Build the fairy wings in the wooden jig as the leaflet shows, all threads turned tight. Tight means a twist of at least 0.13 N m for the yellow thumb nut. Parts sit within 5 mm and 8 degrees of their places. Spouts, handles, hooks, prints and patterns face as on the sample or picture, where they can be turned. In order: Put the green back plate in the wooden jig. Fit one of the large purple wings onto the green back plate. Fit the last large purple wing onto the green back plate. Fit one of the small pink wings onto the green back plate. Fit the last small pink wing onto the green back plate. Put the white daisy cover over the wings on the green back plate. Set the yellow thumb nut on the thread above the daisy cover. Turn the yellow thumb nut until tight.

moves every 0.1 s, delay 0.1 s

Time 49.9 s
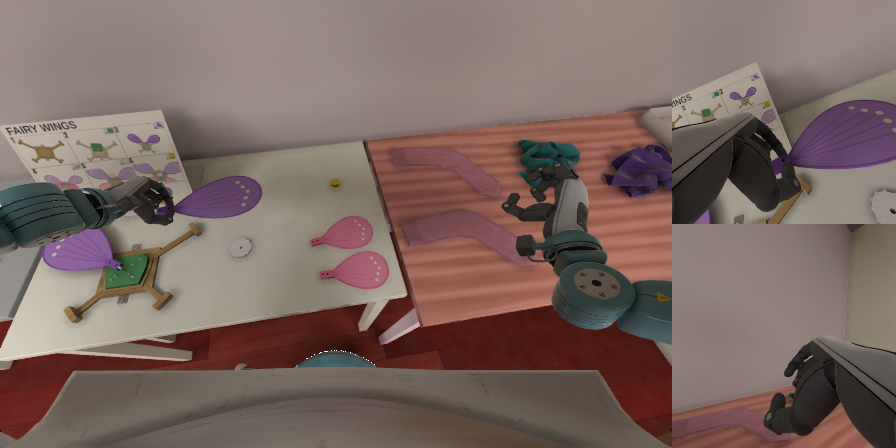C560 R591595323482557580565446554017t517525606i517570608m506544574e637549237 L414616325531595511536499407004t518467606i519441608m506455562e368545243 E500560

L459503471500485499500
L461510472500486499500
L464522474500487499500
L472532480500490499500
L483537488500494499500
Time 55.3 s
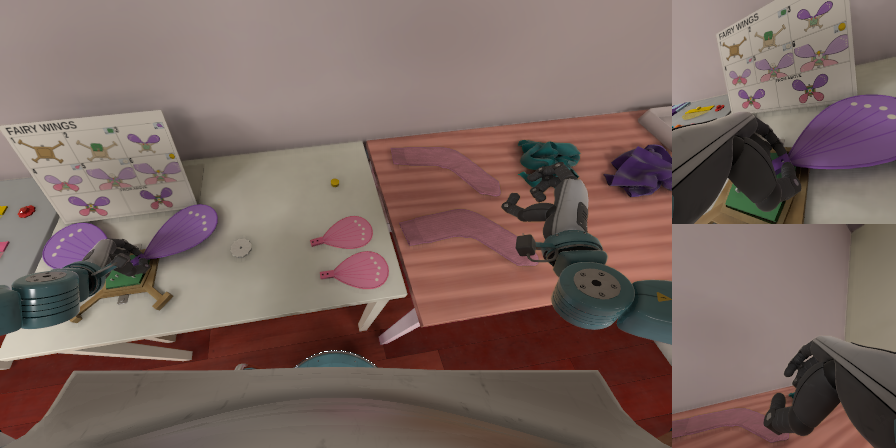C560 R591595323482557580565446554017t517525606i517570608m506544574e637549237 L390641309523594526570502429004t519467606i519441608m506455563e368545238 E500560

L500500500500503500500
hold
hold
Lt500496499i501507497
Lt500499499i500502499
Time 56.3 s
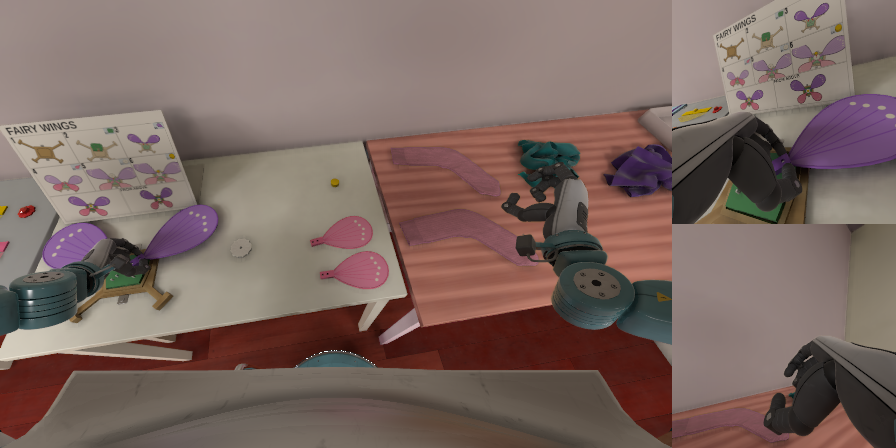C560 R590595323482557580565446554017t517525606i517570608m506544574e637549237 L390641309524594525568502427007t519469606i519439608m506455563e368544238 E500560

Lt499508501i499493500m500501505
Lt498508501m500500506
Lt498506500i499498500m500500506
Lm500500506
Lt498502499m500501505
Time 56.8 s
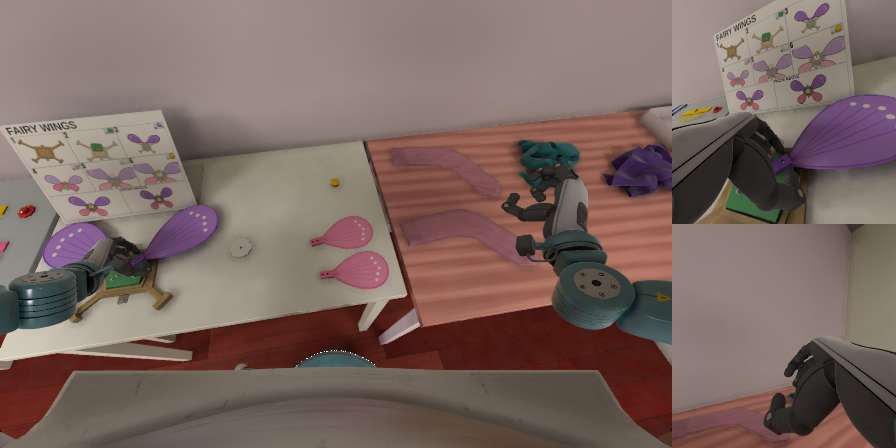C560 R590595323482557580565446554017t517525606i517570608m506544574e637549237 L390641309524594525568502427019t518477607i518431608m506455569e367544238 E500560

hold
Lt499500500m500500502
Lt499499500m500500501
hold
L500500500t500498500
L500499500
L500497500
L500494501t501498501
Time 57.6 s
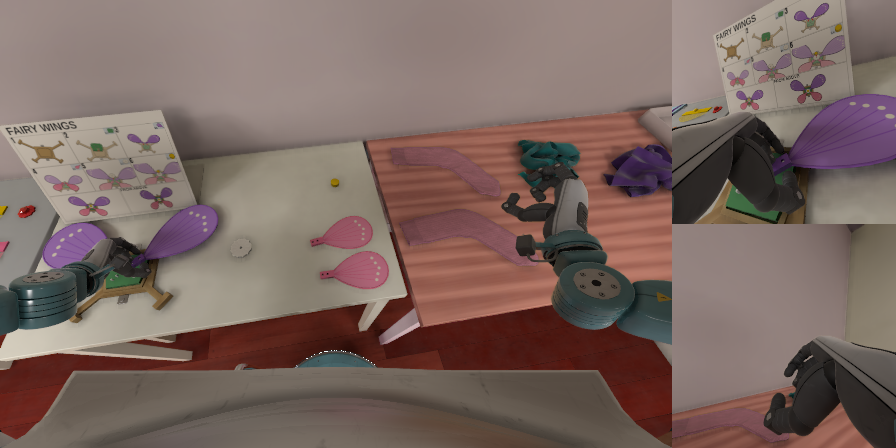C560 R590595323482557580565446554017t517525606i517570608m506544574e637549237 L390641309524594525568502427018t516477606i517432608m506456574e367544238 E500560

L500490501
L500485500
L503476501502500500500
L510466504504501500500
L523465508506502501500
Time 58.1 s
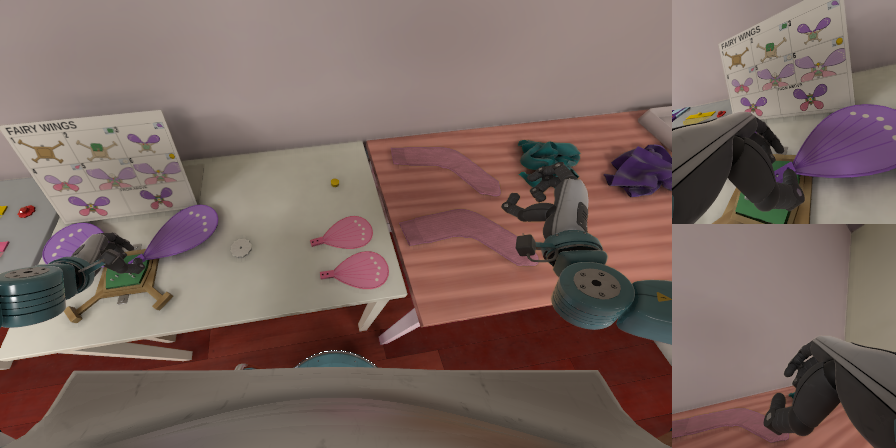C560 R591595323482557580565446554017t517525606i517570608m506544574e637549237 L391634309524594526568503427016t517475607i517432608m506456574e367539236 E500560

L536474514509503503500
L544485519511504503500
L547491521512504503500
L548495521512504504500
L549498520511504504500
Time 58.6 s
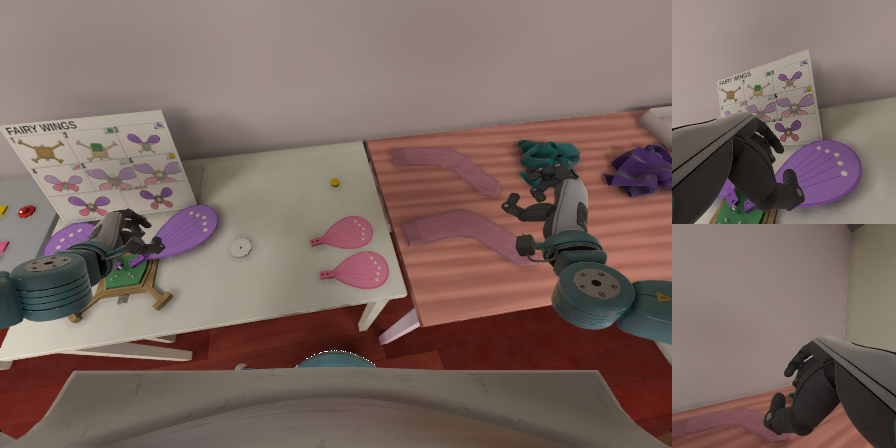C560 R591595323482557580565446554017t517525606i517570608m506544574e637549237 L409622317522589540564518425016t517475607i517432608m506456574e368545239 E500560

L550499519510504504500
L551500517508504504500e521543528
L552500514504505505500e525539530
L553500511501505505500e528536529
L553501507498505505500e531533528
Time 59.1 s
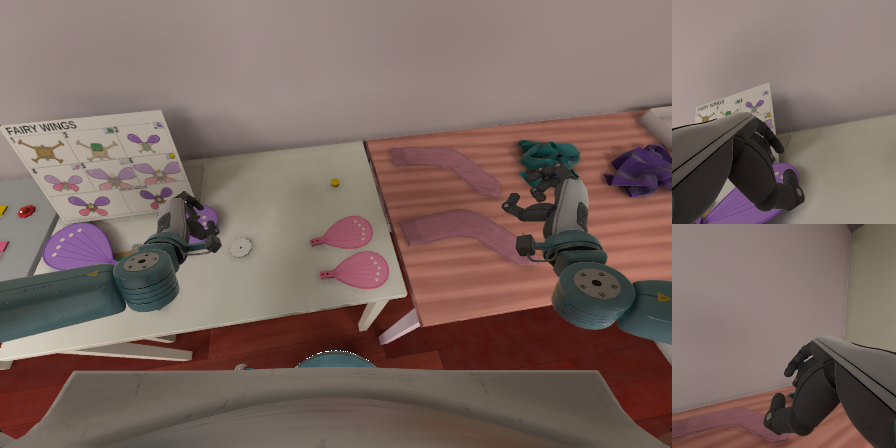C560 R590595323482557580565446554017t517525606i517570608m506544574e637549237 L436621326519584552556534424016t517475607i517432608m506456574e378568253 E500560

L553501504495506505500e533528529
L553502500491507504500e535523529
L551503497488507504500e536519529
L549503495487506504500e537515528
L547504494485506503500e538512526
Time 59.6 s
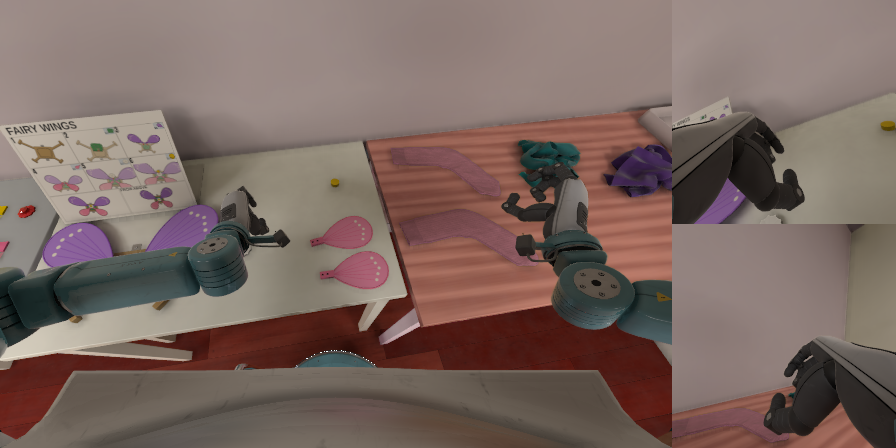C560 R591595323482557580565446554017t517525606i517570608m506544574e637549237 L461622327517589542545531416016t517475607i517432608m506456574e396582268 E500560

L546506493485507502500e539510523
L546510493485507502500e540509520
L542515494486506502500e538508515
L534520495488505501500e531508509
L523523496492504501500e521507503
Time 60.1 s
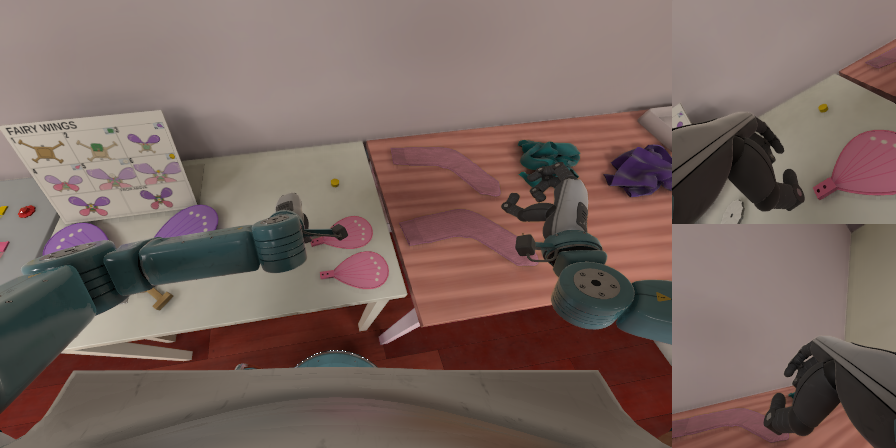C560 R591595323482557580565446554017t517525606i517570608m506544574e637549237 L488627322514598513533508406016t517475607i517432608m506456574e417588279 E500560

L513523498496502500500e512506499
L506516499
L501508500
L499502501500500500500
L499500500
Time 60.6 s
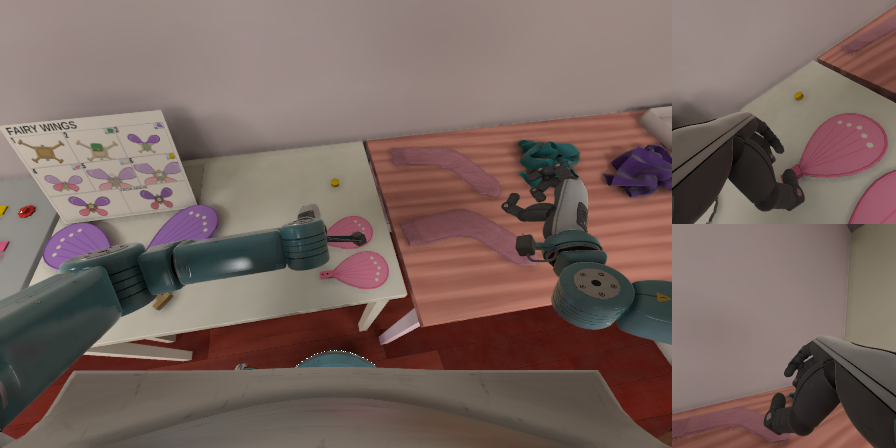C560 R590595323482557580565446554017t517525606i517570608m506544574e637549237 L495636320514599505529500404016t517475607i517432608m506456574e423590280 E500560

hold
L500500500
L500505500
L500511500
L500517500
L500520500
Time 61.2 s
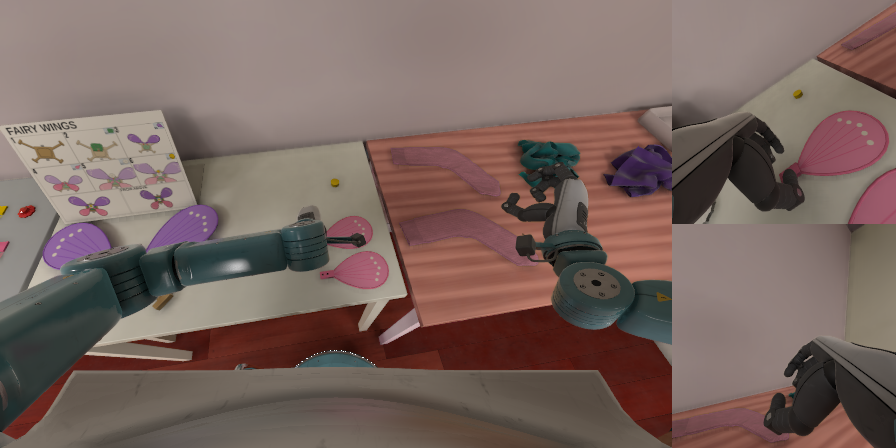C560 R591595323482557580565446554017t517525606i517570608m506544574e637549237 L494638320513599504529500404016t517475607i517432608m506456574e423591279 E500560

L500517500
L500510500
L500505499
hold
hold
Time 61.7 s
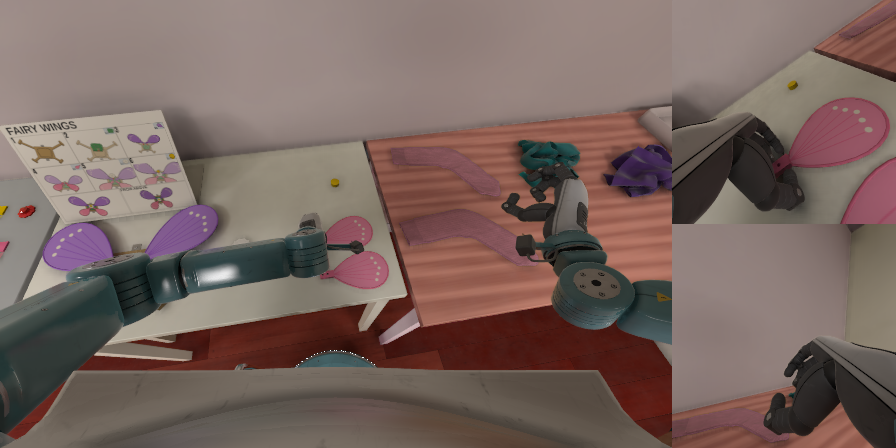C560 R590595323482557580565446554017t517525606i517570608m506544574e637549237 L494645321513599505529500404016t517475607i517432608m506456574e424593277 E500560

Lt500498500i500503500
Lt500496500i500505500
Li500505500
Lt501496500i501505500
Li501505500
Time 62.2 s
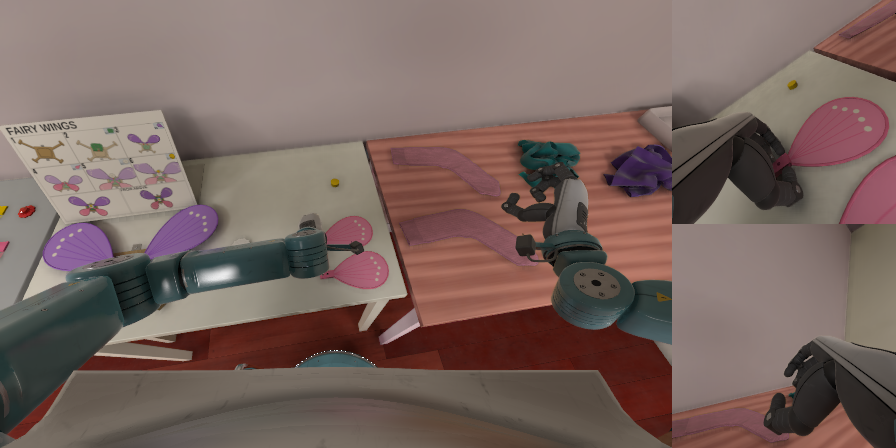C560 R591595323482557580565446554017t517525606i517570608m506544574e637549237 L494645320513599504529500404011t517472606i517435608m506456574e424593277 E500560

Li501505500
Lt500498500i501505500
Lt499497500i500505500
Lt500499499i500503499
Lt500492496i501508495m500500498
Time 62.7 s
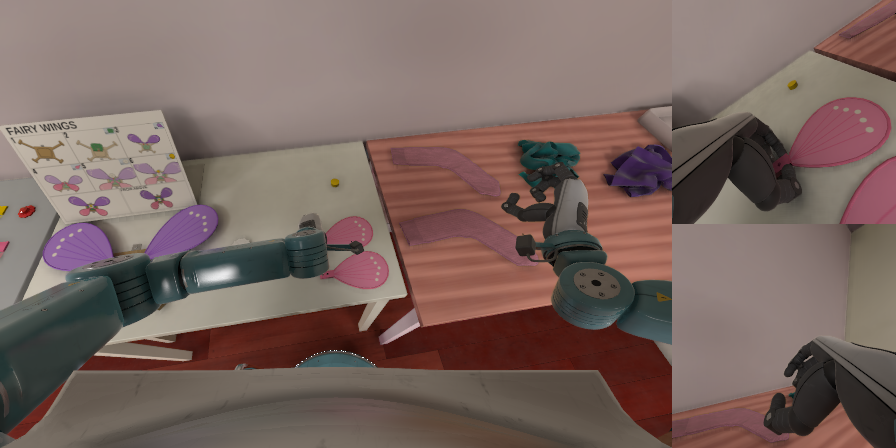C560 R590595323482557580565446554017t517525606i517570608m506544574e637549237 L494645320513599505529500404005t518469607i519441608m506456574e424593277 E500560

Lt502486492i503513491m500500497
Lt502484492i503514490m500500497
Lt502483491i504517490m500500497
Lm500500497
Lm500500497
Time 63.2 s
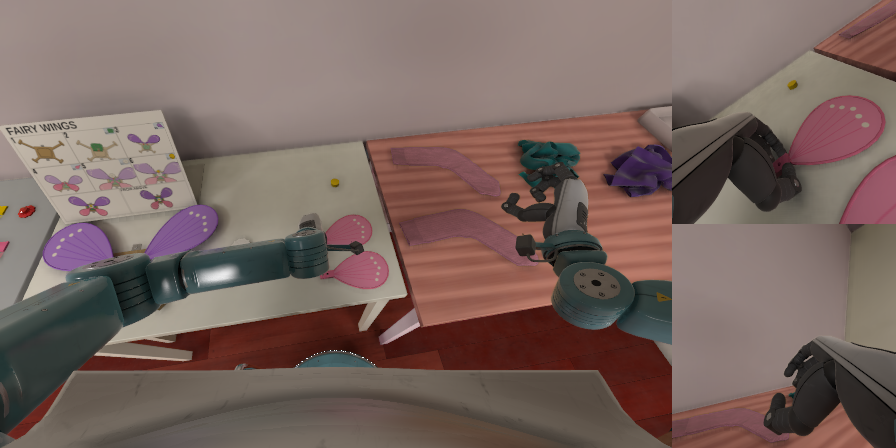C560 R590595323482557580565446554017t517525606i517570608m506544574e637549237 L494645320513599505529500404003t519468607i518442608m506456570e424593277 E500560

Li504517489m500500497
hold
Lm500500497
L500494500499500500500
L500482501m500500497
L499468501500501500500e495490510
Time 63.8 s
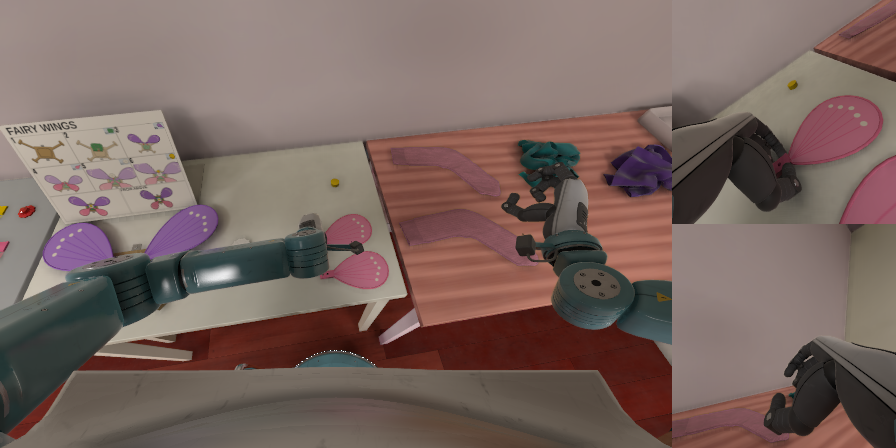C560 R590595323482557580565446554017t517525606i517570608m506544574e637549237 L494644320513599504529500404003t519468607i518442608m507456566e424593277 E500560

L496457499e492486513
L485455497500504500500m500499499
L471462493500508501500
L458475490500511501500
L451487489500513501500
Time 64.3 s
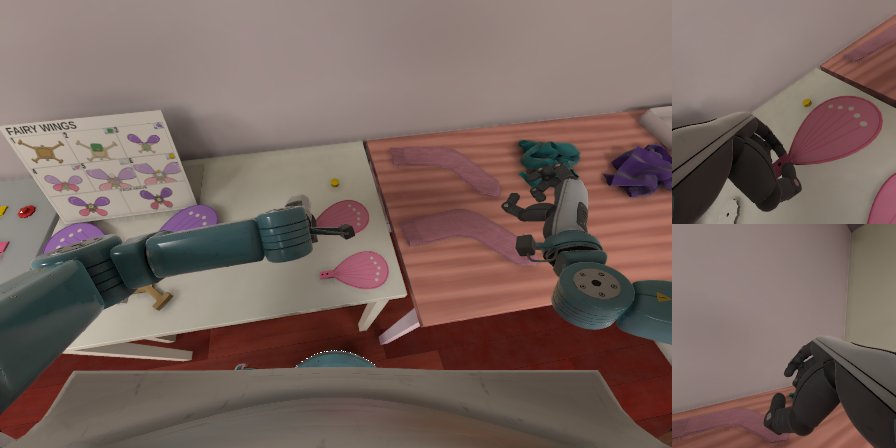C560 R590595323482557580565446554017t517525606i517570608m506544574e637549237 L488625319513599503523500403004t519468607i518442608m507455563e415586281 E500560

L449496488499514500500e439470472
L448499487499514500500e441464467
L448500488500514501500e446460461
L448500488500514501500e452457457
L447500487499513500500e459453455
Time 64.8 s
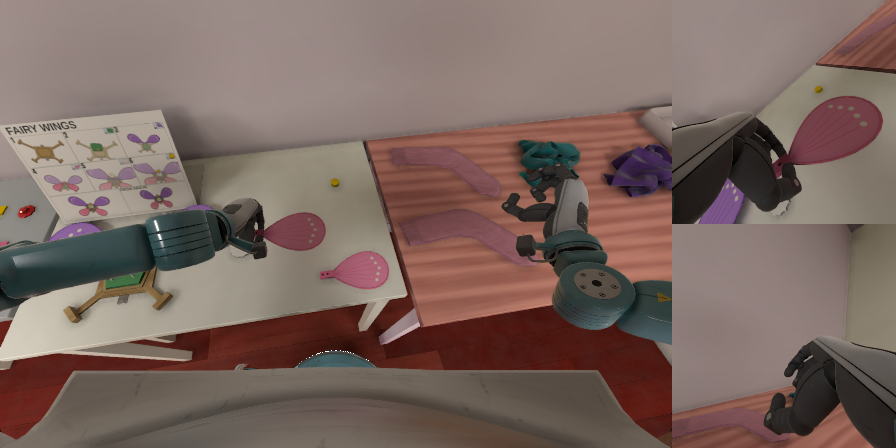C560 R591595323482557580565446554017t517525606i517570608m506544574e637549237 L461621313513599500498500400004t519468607i518442608m507455563e384570266 E500560

L447501487499513500500e467451455
L448500488499514500500
L448500488499514500500
L449501488499514499500
L452500488500513499500
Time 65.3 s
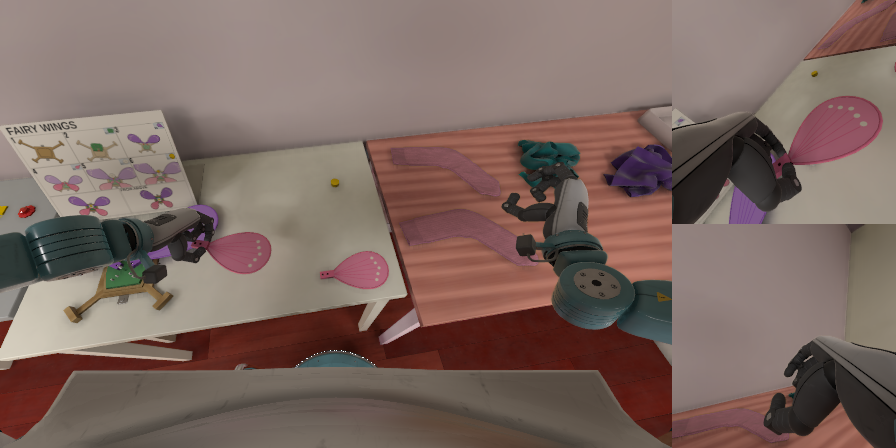C560 R591595323482557580565446554017t517525606i517570608m506544574e637549237 L433621307511599496473499404004t519468607i518442608m507455563e368545243 E500560

L456499490500512499500
L462500491500510500500
L466500493500509500500
L468501493500509500500
L467505492500510499500
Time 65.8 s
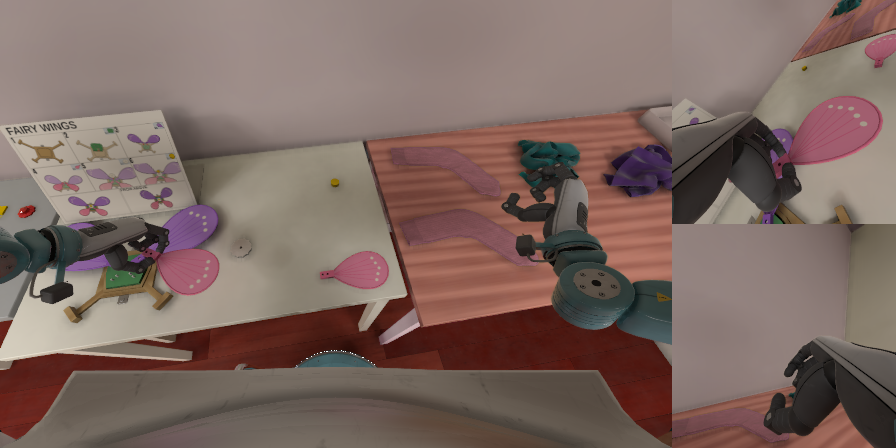C560 R591595323482557580565446554017t517525606i517570608m506544574e637549237 L413621302511599494456499410004t519468607i518442608m507455563e367532232 E500560

L464510491499510499500t500484490
L466515492500510499500
L474524494500508499500
L482530495500506500500
L491529497
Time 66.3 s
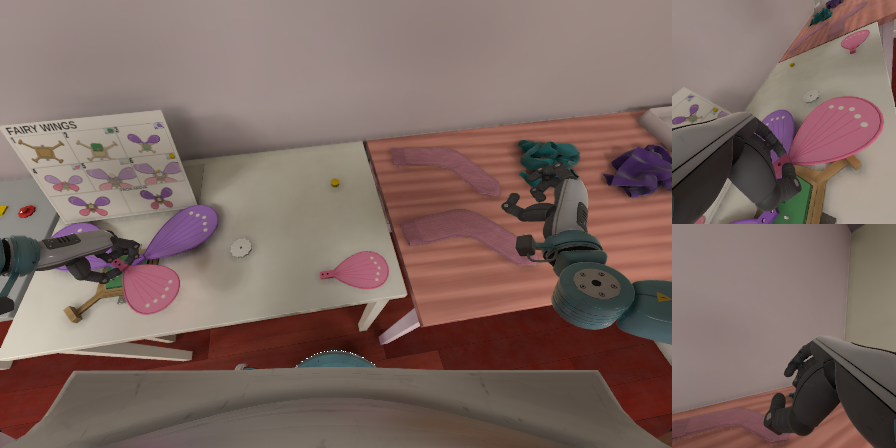C560 R590595323482557580565446554017t517525606i517570608m506544574e637549237 L394628298511599491441500419004t519467607i518441609m507455563e367533232 E500560

L496521499
L499510499
hold
hold
hold
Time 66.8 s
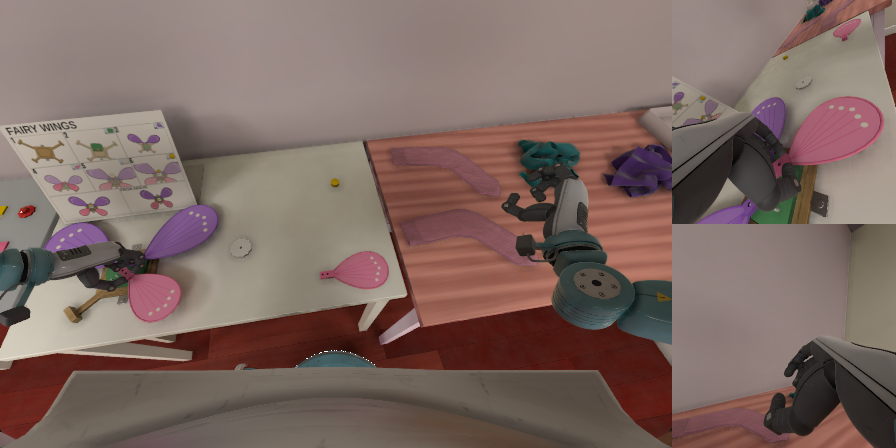C560 R591595323482557580565446554017t517525606i517570608m506544574e637549237 L391637297511599491439499421004t519467607i518441609m507455563e367538235 E500560

hold
L501502500501500499500
L501503500503500498500
L500504500
L499504500
L500505500501499500500
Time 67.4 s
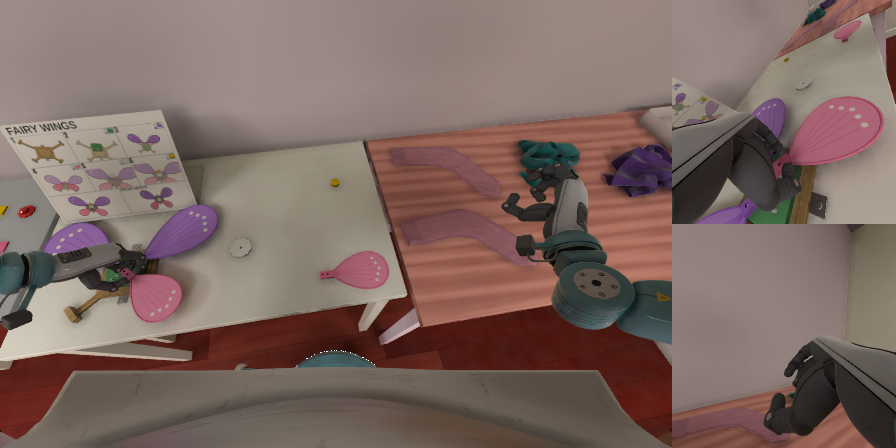C560 R591595323482557580565446554017t517525606i517570608m506544574e637549237 L391638297512599493439502421004t519467607i518441609m507455563e367539235 E500560

L500506500
L500506500
L500506500
L500504500
L500502500
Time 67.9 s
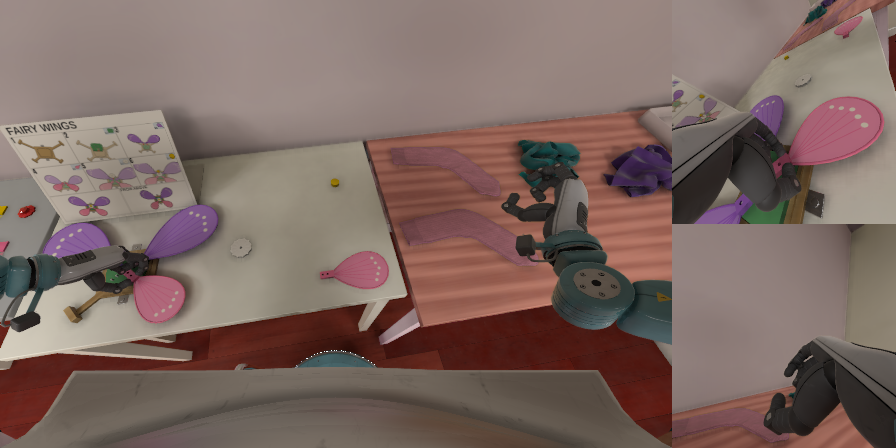C560 R590595323482557580565446554017t517525606i517570608m506544574e637549237 L391641297512599494440503420004t519467607i518441609m507455563e367540237 E500560

hold
hold
Lt499491496i502510495
Lt500501500i500501500
Li500499500
Lt500502500i500498500
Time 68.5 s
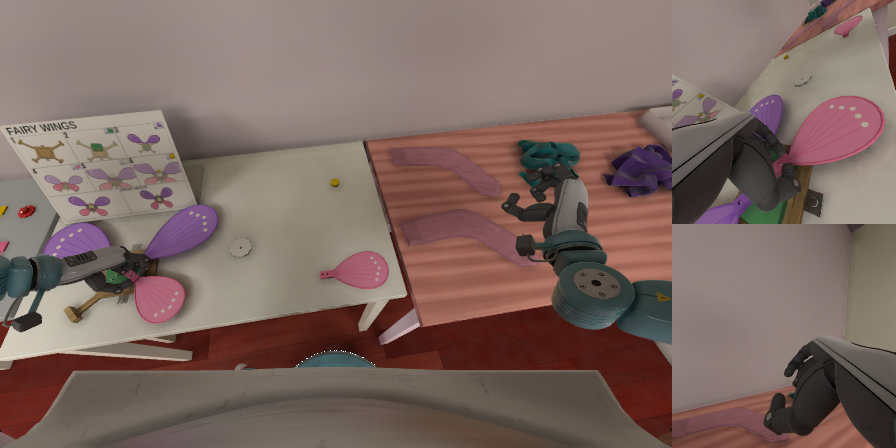C560 R590595323482557580565446554017t517525606i517570608m506544574e637549237 L391641297512599494440503420004t518468607i518441609m507455563e367540237 E500560

Lt500503500i500497500
Lt500503500i500497500
Lt499509501i499489499m500501504
Lt498510502i498489499m500501507
Lt498510502i499492499m500502507
Lt498507500i499499500m500500506
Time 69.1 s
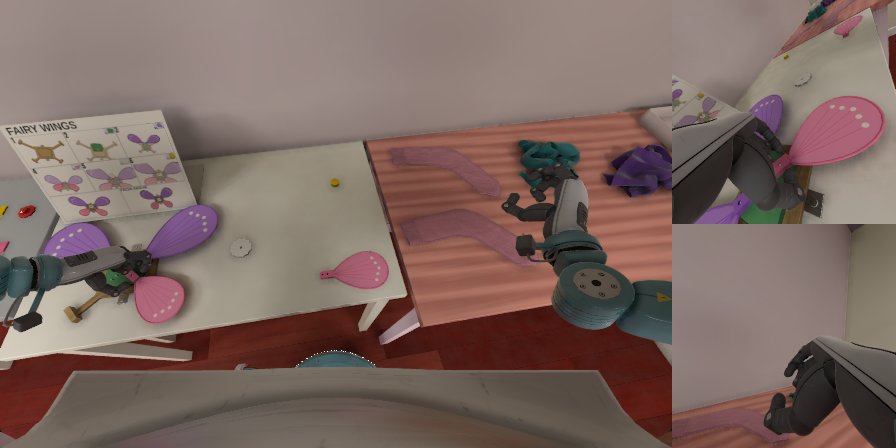C560 R590595323482557580565446554017t517525606i517570608m506544574e637549237 L391641297512599494440503420016t518475606i517431608m507456566e367540237 E500560

Li500502500m500500505
hold
Lt500498500
Lt501494500
hold
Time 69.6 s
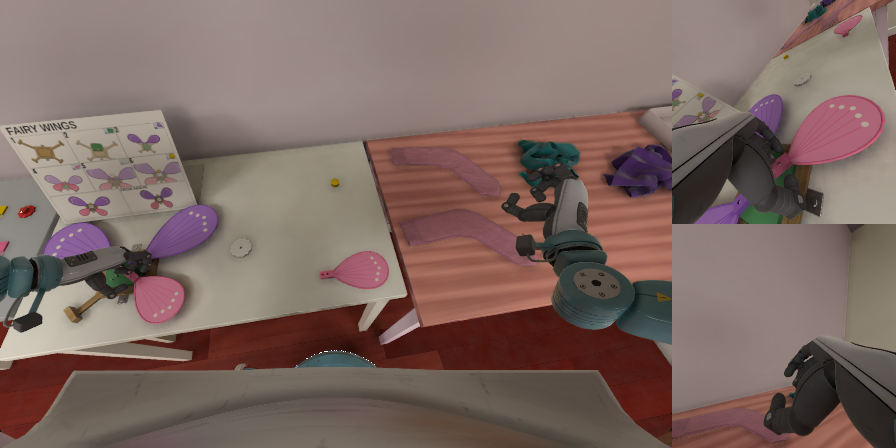C560 R590595323482557580565446554017t517525606i517570608m506544574e637549237 L391641297512599494440503420021t516480607i517431608m506457574e367540237 E500560

Lt501496499
L500499501t500499499i500501499
L500496501t500497499i501504499m500500498
L500491501m500500497
L500485500t499496499i500504499m500500497
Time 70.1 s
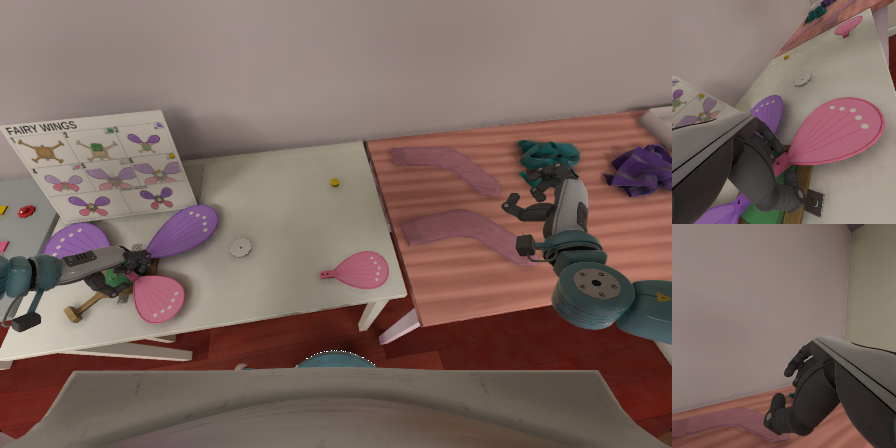C560 R591595323482557580565446554017t517525606i517570608m506544574e637549237 L391641297512599494440503420018t518478606i517432607m506457574e367540237 E500560

L501479501t499498500i499497501m500500502
L509470503500499500500
L518465505500496500500e500483485
L528472507499494500500i500499500e500490489
L535483509499493500500e501495499
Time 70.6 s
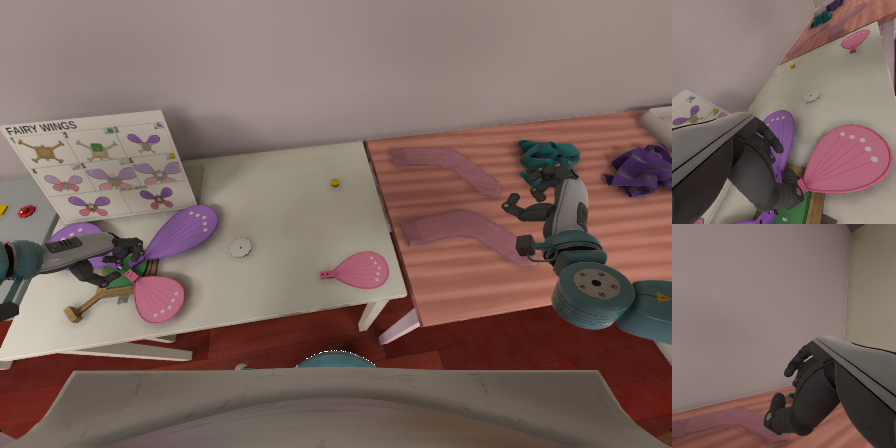C560 R590595323482557580565446554017t517525606i517570608m506544574e637549237 L396626299512599495443503418015t517475606i517431608m506457574e367533231 E500560

L537491509500492500500e500497507
L535496507500493500500
L533497507500494499500
L532499507499493499500
L535500509499492500500
